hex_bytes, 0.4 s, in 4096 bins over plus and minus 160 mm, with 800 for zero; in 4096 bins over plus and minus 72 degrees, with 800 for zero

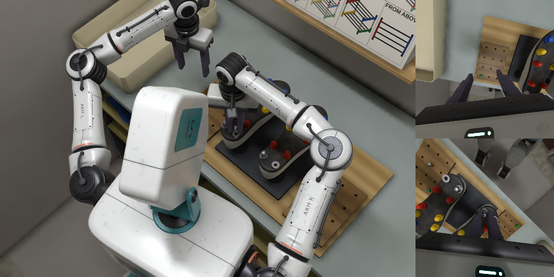R -17 1145 722, 0 100 0, -98 0 20, 15. L -135 1123 924, -1 100 0, 90 0 -43, 70. Base. Camera 1344, -7 85 52, 100 8 0

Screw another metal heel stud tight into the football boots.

8037FB80F8008007A4FFF7FA7FF7FA800800800741800800800
